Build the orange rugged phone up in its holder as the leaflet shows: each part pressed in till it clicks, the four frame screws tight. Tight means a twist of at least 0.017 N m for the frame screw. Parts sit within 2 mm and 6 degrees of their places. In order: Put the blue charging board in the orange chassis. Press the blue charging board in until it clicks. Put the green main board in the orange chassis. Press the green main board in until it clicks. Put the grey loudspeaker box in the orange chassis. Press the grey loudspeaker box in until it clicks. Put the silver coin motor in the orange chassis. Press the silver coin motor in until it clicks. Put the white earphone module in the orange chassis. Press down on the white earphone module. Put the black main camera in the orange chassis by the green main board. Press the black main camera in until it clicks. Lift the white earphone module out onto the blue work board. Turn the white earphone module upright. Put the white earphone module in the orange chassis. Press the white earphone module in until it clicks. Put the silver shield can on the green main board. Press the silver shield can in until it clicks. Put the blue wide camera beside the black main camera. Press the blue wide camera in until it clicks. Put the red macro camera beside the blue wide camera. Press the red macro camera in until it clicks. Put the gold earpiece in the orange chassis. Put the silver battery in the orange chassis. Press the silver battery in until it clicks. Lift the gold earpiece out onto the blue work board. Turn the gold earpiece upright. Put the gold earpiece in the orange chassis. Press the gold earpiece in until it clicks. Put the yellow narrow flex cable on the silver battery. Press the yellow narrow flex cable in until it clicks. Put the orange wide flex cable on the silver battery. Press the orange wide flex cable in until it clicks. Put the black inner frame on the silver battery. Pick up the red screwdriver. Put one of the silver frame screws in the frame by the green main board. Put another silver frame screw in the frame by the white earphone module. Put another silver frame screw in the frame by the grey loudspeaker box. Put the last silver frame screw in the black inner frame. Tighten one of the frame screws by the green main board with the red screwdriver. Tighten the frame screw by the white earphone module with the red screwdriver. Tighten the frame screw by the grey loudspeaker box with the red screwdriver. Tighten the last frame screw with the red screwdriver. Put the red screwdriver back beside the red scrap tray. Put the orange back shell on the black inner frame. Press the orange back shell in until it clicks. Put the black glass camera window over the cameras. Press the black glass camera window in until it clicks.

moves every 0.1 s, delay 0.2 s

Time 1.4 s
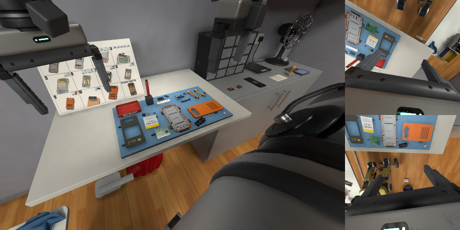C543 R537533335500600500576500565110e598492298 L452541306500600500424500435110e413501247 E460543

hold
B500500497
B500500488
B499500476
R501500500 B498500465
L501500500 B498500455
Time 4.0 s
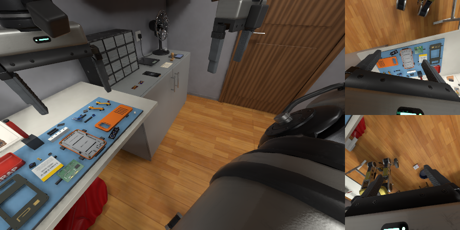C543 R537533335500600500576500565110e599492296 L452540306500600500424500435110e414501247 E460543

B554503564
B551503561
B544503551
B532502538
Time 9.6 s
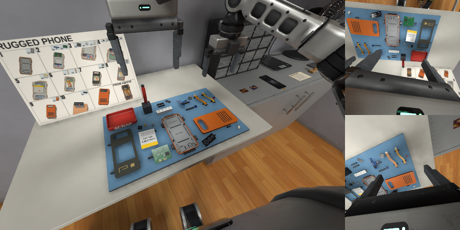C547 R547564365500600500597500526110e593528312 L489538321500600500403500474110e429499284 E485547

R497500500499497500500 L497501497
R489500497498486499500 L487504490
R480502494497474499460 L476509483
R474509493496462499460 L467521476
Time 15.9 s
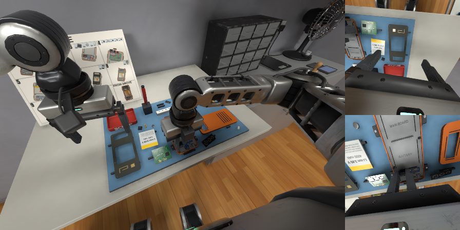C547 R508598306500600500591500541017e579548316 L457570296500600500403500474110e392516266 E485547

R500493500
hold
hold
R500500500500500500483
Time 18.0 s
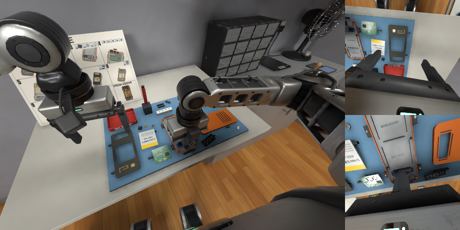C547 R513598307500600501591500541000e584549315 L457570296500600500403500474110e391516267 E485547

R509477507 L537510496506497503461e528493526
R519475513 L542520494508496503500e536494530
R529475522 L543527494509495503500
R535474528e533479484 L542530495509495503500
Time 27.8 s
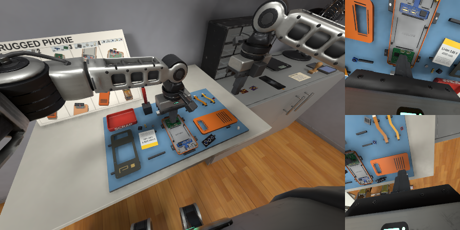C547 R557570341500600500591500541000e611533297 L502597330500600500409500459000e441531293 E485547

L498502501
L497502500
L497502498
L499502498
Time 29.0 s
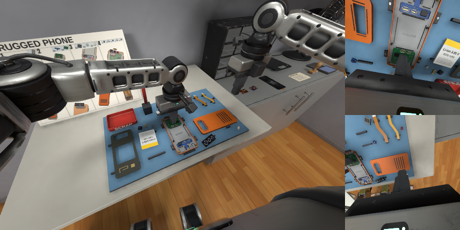C547 R557570341500600500591500541000e611533297 L502598331500600500409500459000e442532293 E485547

L499515500
L500516500
hold
hold
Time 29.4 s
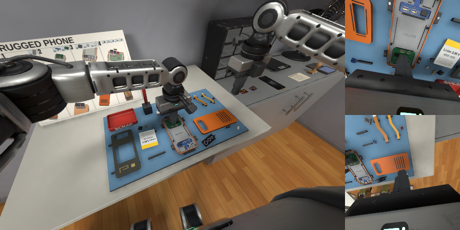C547 R557570341500600500591500541000e611533297 L502599331500600501409500459000e441533294 E485547

hold
hold
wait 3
R489501511500492500526 L499501500
R477503520500484500500 L498487499
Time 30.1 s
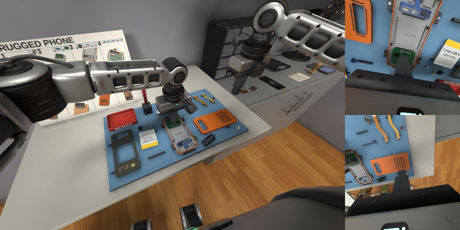C547 R557570341500600500591500541000e611533297 L502598331500600501409500459000e442533294 E485547

R467511527499475500500 L491477494e486484498
R462519529500468500500e465505529 L482474485
R460527531501466500500e464505526 L471475478
R461530531501466500500 L464473474
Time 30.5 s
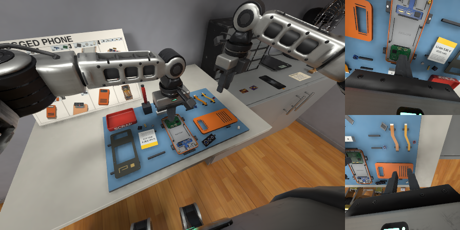C547 R546572350500600499576500565026e603534305 L499591328500600500409500460000e439529293 E485547

R462532530500467500500 L460474470
R465531528500470500500 L460475469
R473528522501478500500 L459477469499500500500
R481522515501486501500 L458478468
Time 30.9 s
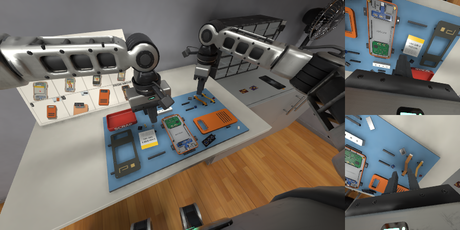C547 R530586363500600499535501594026e586538315 L484580317500600501409500459000e420521288 E485547

R490512508501493501500 L459480468
L461483469e462491467
L467491475e470495471
L475498482e479500478
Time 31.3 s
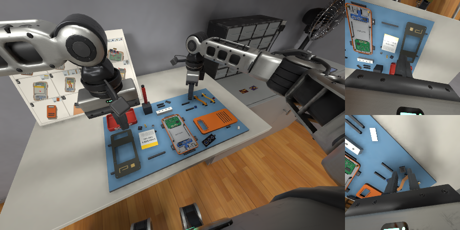C547 R523593368500600499517501599026e575541319 L466571303500600501409501459000e401517276 E485547

L487501490
hold
hold
L500500500
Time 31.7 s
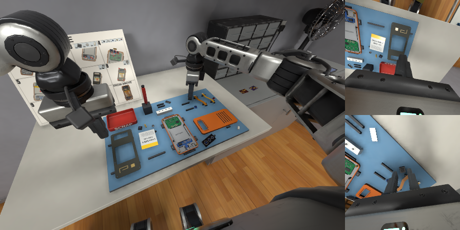C547 R523593368500600500517500599026e575541319 L457570296500600500409500460000e392516266 E485547

R500501500
R500506500
R501511500
R501512499
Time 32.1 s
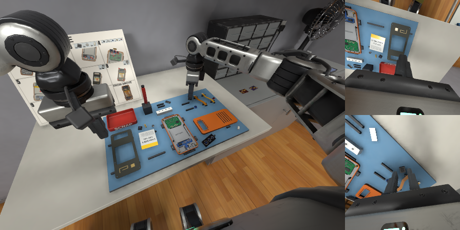C547 R523594368500600500517500599026e575541319 L457570296500600500409500460000e392516266 E485547

R500511500
R499508500
R500505500
hold
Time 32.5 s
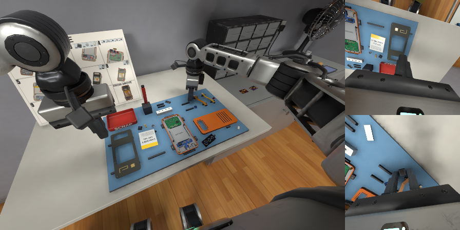C547 R523599368500600500517500598026e575543318 L457570296500600500409500459000e392516266 E485547

R500500500
R499500500500500500496
hold
hold
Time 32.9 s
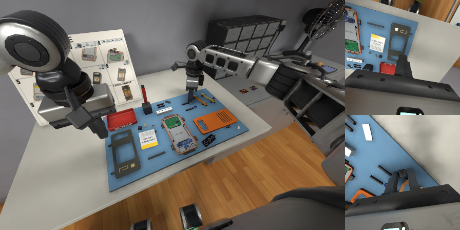C547 R523599368500600500517500599025e575544318 L457570296500600500409500459000e392516266 E485547

R500500500500500500491
hold
hold
hold
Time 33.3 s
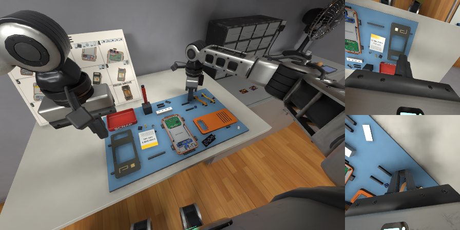C547 R523599368500600500517500599016e575544318 L457570296500600500409500460000e392516266 E485547

R500492500500500500496
R500484498500500500505
R498483486500497500500
R495487470500494500500e516494496
R492489455500490500500
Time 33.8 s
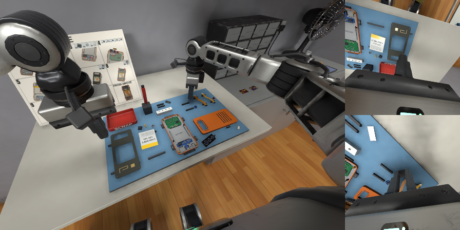C547 R523595367500600500517500599016e575543319 L457570296500600500409500460000e392516266 E485547

R489491444499486500500
R488494439499484500500
R489497438499483500500
R489499438499483500500
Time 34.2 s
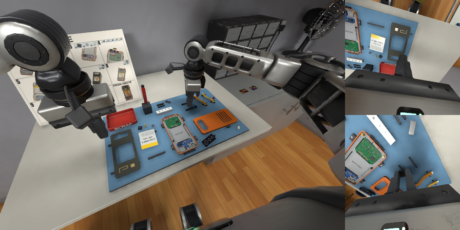C547 R519590346500600501499499600016e583541316 L457570296500600500409500460000e392516266 E485547

R488501438499483499500e500502500
R488503439499483499500e493502503
R488504442499485500500e489505504
R491507453499489500500
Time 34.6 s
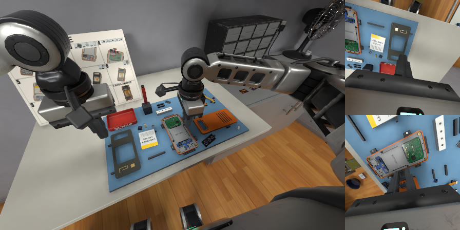C547 R514590319500600501474499597016e586543315 L457570296500600500409500459000e392516266 E485547

R494508467499492500500
R496506482
hold
hold
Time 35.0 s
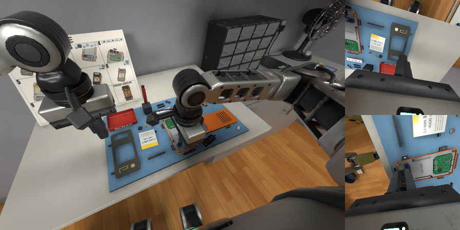C547 R510593301500600500459500591016e581545316 L457570296500600500409500459000e392516266 E485547

hold
R500506500
R500511500
R500510500
R500506500
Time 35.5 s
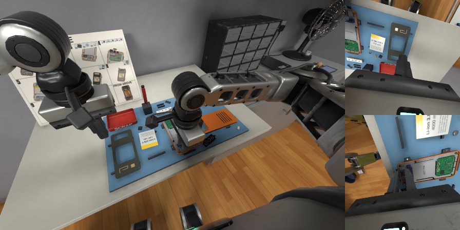C547 R510594301500600500459500591016e580546316 L457570296500600500409500460000e392516266 E485547

R500503500
R500502500500500500510
R500501500500500500506
hold
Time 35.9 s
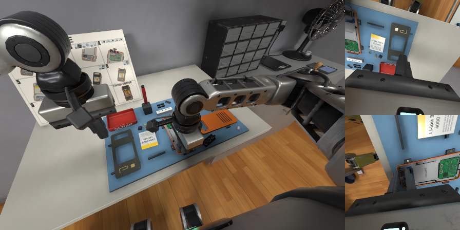C547 R510597301500600500459500591016e581548316 L457570296500600500409500460000e392516266 E485547

hold
R500499500
R500495500
R500492500
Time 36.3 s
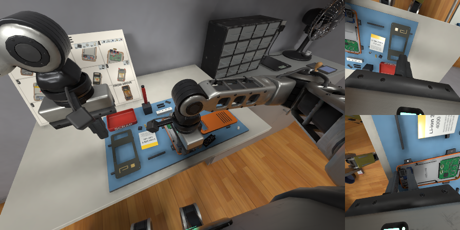C547 R510598301500600500460500591022e581548316 L457570296500600500409500459000e392516266 E485547

R500494500
hold
hold
R500500500500500500478
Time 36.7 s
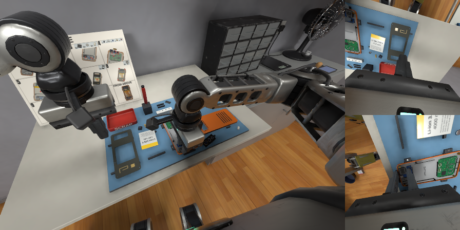C547 R510595301500600500459500591022e580547316 L457570296500600500409500459000e392516266 E485547

hold
hold
hold
R500501500
